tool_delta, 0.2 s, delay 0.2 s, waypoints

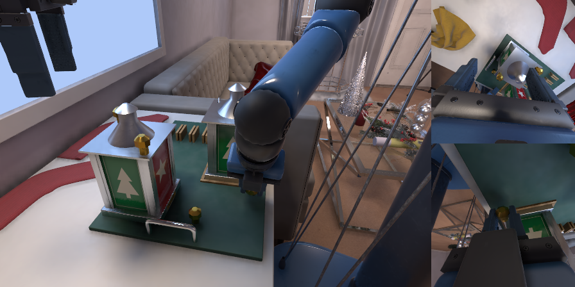R 76 345 399, 6 91 41, -97 -4 23, 25. L -210 83 318, -3 100 2, -23 -3 97, 94. Base. Camera 1179, 0 51 86, 100 0 0

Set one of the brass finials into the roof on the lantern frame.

R465534430501524501490 L499501500500500500500 B500500500
